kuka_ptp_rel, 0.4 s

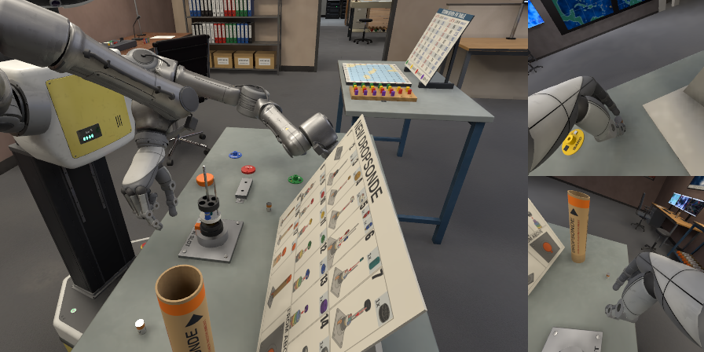R joints 120 48 -117 116 -89 88 -3, 518 -197 154, 29 0 -96, 2 -100 1, 19, tips 14 24 134, 17 72 135, 7 47 79, -11 43 71. L joints 60 41 -59 79 40 -57 77, 837 194 29, 11 -28 -95, -96 -28 -3, 8, tips 16 -34 134, 17 -69 135, 6 -47 80, -11 -43 71. Torso joints 591. Base. Camera 933 -574 566, -37 77 -52, 90 43 -1

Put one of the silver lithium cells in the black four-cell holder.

R: PTP_REL {A1 -2.66, A2 12.40, A3 -5.85, A4 3.27, A5 -11.97, A6 -5.48, A7 -15.10}
R: GRIP(13.0)
R: SET_thumb({thumb_x 1.5, thumb_y 4.1, thumb_z 0.1})
R: SET_index({index_x 0.1, index_y -0.4, index_z -1.1})
R: SET_middle({middle_x 0.1, middle_y -1.4, middle_z -0.1})
R: SET_ring({ring_x 0.0, ring_y -0.8, ring_z -0.5})
L: PTP_REL {A1 -0.04, A2 -0.06, A3 -0.03, A4 -0.11, A5 -0.04, A6 0.08, A7 -0.01}
L: GRIP(0.4)
L: SET_thumb({thumb_x -0.2, thumb_y -4.7, thumb_z 0.1})
L: SET_index({index_x 0.2, index_y 5.5, index_z 0.2})
L: SET_middle({middle_x 1.2, middle_y 0.1, middle_z -0.5})
